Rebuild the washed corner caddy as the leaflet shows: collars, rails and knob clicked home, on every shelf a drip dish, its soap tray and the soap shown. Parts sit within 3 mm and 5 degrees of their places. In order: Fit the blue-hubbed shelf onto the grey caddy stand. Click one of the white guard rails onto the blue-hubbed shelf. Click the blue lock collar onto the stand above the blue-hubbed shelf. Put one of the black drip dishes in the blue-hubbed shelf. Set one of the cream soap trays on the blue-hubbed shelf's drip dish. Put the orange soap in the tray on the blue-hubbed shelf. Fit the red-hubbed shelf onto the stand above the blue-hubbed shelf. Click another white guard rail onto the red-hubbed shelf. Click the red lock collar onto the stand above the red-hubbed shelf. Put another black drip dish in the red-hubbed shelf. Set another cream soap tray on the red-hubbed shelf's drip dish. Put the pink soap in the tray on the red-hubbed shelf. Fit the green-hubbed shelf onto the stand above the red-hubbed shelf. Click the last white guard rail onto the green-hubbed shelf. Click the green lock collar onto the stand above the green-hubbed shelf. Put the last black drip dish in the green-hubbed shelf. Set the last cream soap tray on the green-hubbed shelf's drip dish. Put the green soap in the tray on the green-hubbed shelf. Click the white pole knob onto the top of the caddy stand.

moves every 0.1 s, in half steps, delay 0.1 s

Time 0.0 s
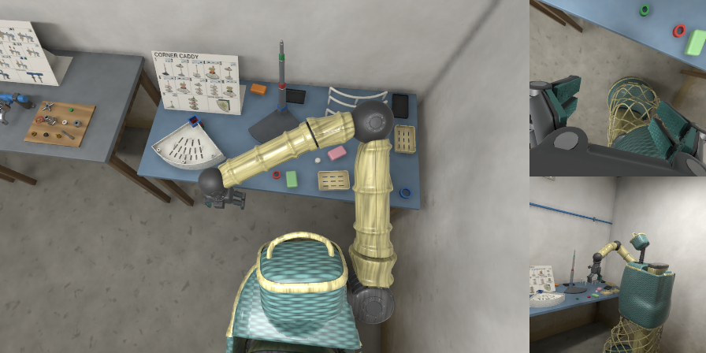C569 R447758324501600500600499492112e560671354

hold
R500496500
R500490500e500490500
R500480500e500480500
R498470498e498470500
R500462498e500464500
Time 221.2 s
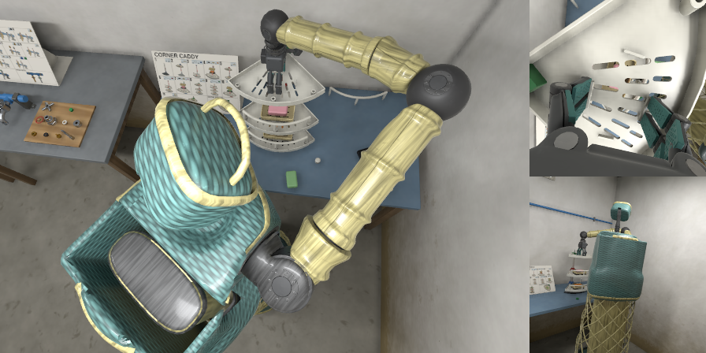C569 R496714426500600499486499401090e581629345

R499516497
R499524497
R499526497
R499522497
R499516497
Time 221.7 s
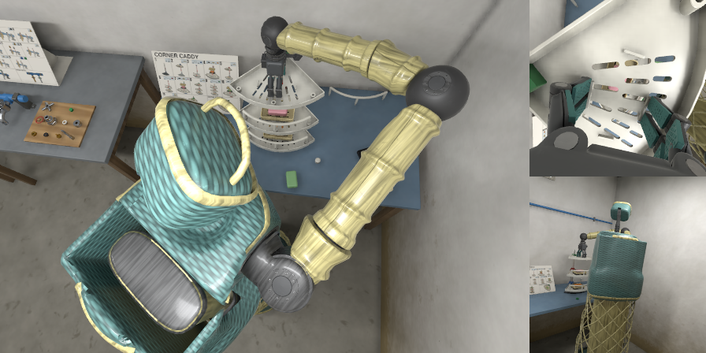C569 R496719426500600500486500401090e581631345

R499512497
R499510497503500499500
R497510497504500500500
R497506497504500500500
hold
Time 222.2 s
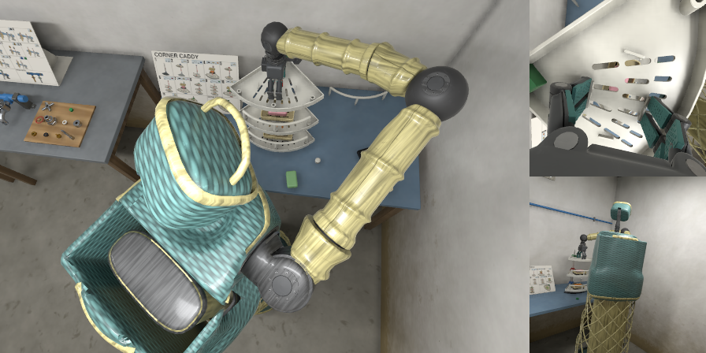C569 R496722426500600502485502401090e581632346

hold
hold
R498498499500500500500
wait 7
R500500500500500500514
hold
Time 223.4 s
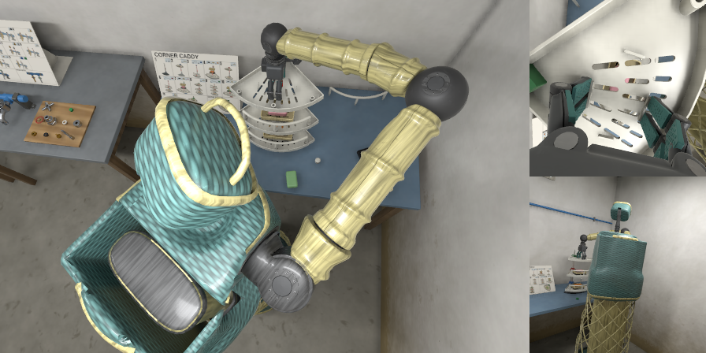C569 R496723426500600503485503401090e581632346

hold
hold
R500496500
R499478497
R500460496
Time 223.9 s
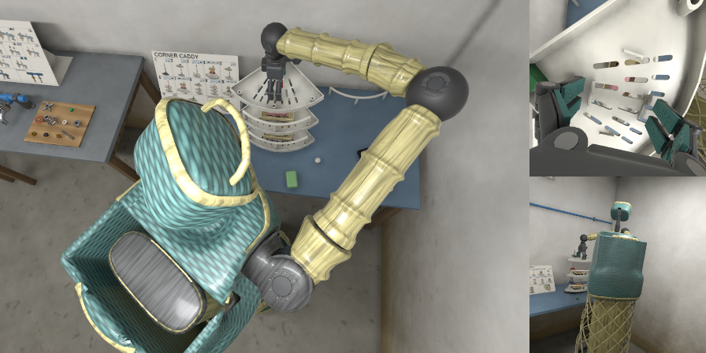C569 R496722426500600503485503401104e581632346

R503446499
R512440507
R532442522
R555448535498498499460
R577452549498498499460
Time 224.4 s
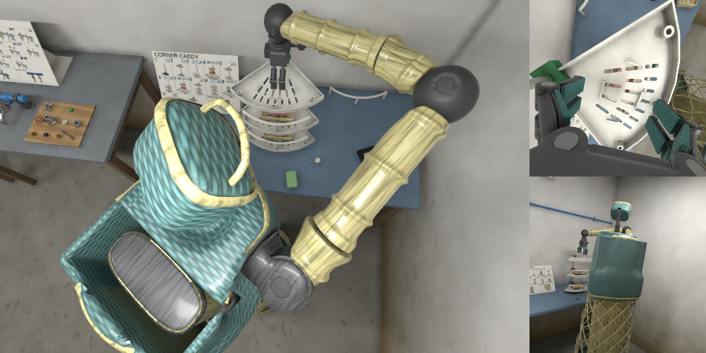C569 R501707429500600503485503401104e582626342

R589458556500500500460
R593470558500500500460
R591482557498500499470
R587498555
R586512555
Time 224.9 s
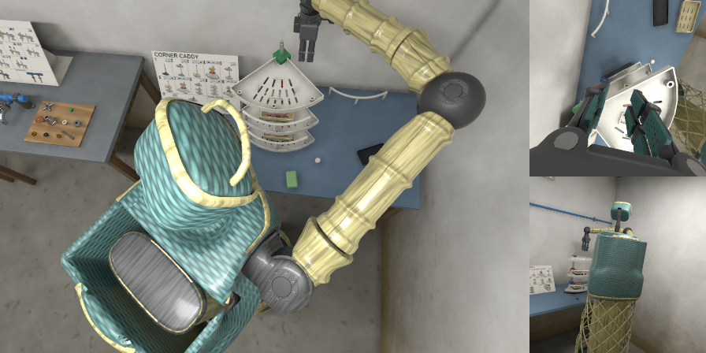C569 R525698444500600501486501401036e586629340

R586526553
R585540552
R582556553
R578566552
R572572545501500498500
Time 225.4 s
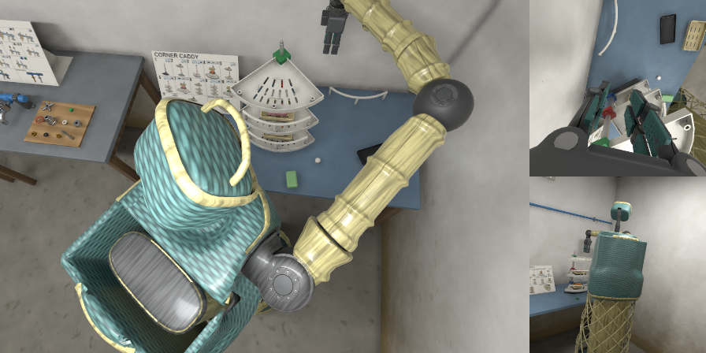C569 R548708459499600500486500401036e588639344

R566576538
R562586532501500498500
R562598528
R560606523
R555610518501500498500
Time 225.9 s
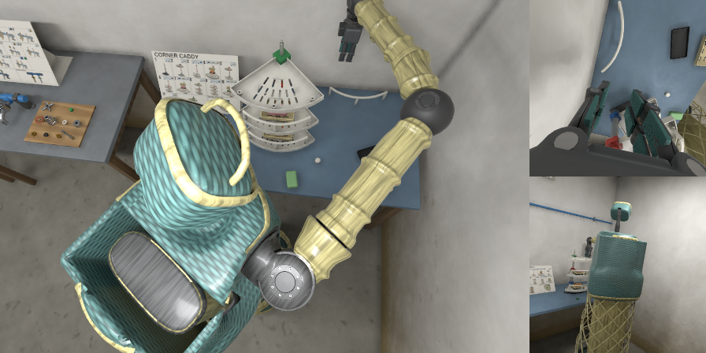C569 R567731468499600500486500401036e588655350

R551614512
R546616508
R546616504501498498500
R542616502
R537612500500500500500
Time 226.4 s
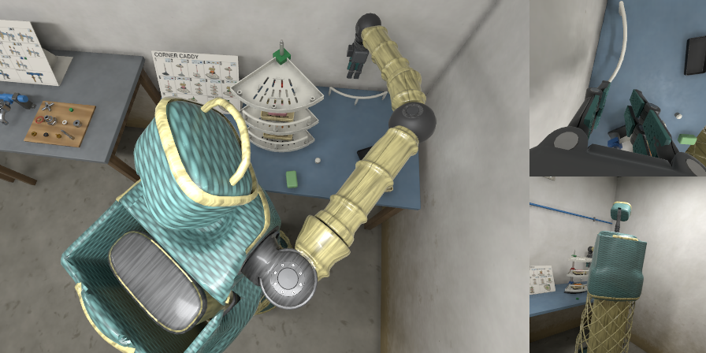C569 R581762471500600499487499401036e588674353

R530600500
R524582499
R519564497
R512544496
R507528499501500498500
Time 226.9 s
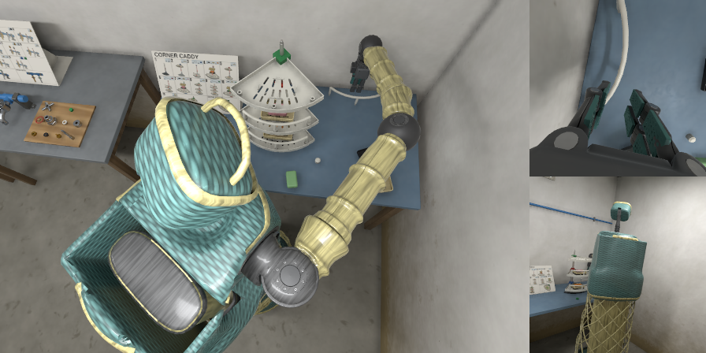C569 R588785470499600499487499401036e585690356

R504514502
R500506500
hold
hold
R500504500
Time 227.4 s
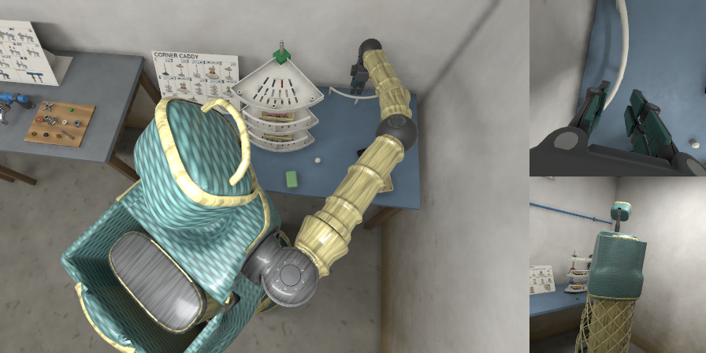C569 R589787470500600499487499401036e584693356

R508518501
R515536500
R520552499500502500500
R520560498
R517556496
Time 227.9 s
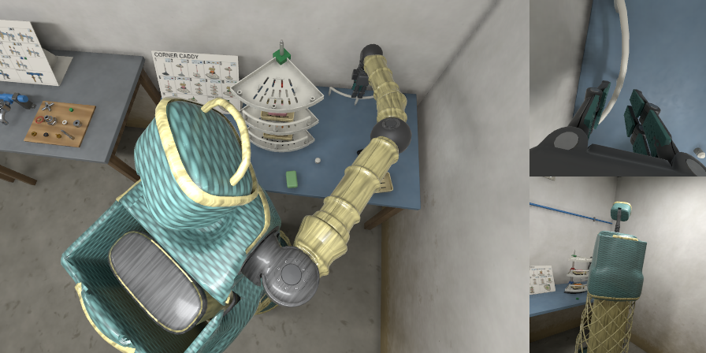C569 R592796470499600499486499401036e582698357

R514544497
R509530499
R504520500
R503510499
hold
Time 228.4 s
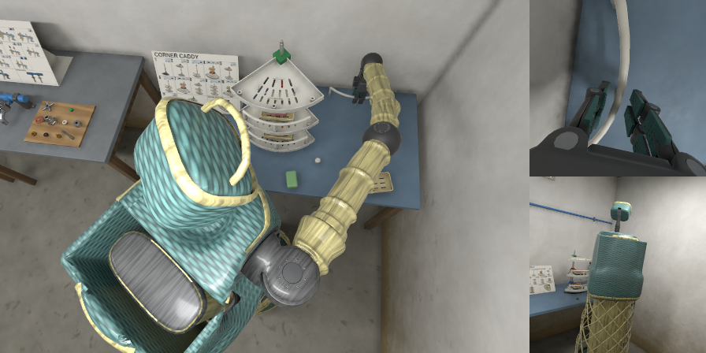C569 R595806470499600499486499401036e578707358

hold
hold
R499500502500500500464
hold
hold
hold
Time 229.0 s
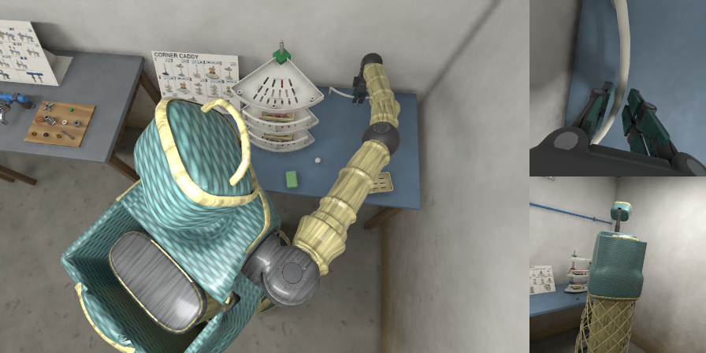C569 R595806470500600499486499401017e578707358

hold
hold
R500490500
R500476500
R500460500
R498450499
